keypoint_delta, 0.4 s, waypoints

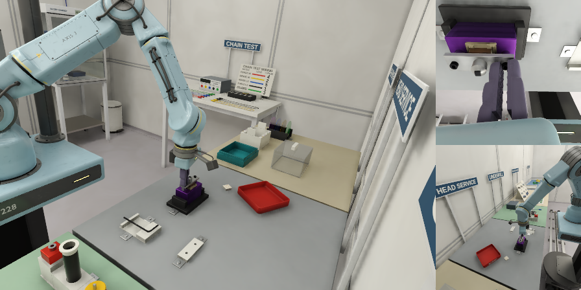R -59 407 661, 1 100 0, -30 0 -95, 6. Camera 498, 4 39 92, 99 -10 0

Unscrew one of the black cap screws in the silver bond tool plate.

R503500499481500492517500507
